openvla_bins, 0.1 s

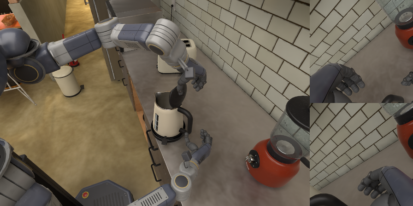R 168 130 741, -13 -55 82, 99 -14 7, 51, tips 15 14 124, 21 80 126, 4 80 125, -12 80 122, -28 82 109. L 119 -47 615, -5 63 77, -92 27 -28, 49, tips 15 -15 124, 21 -79 125, 4 -79 125, -12 -80 122, -28 -82 109. Camera 769, -5 -70 -71

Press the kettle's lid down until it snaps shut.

126 122 136 128 127 129 122 128 128 128 128 127 128 128 127 128 128 127 128 128 126 128 129 128 133 131 126 130 131 128 128 128 128 128 128 128 128 128 128 128 128 128 128 128
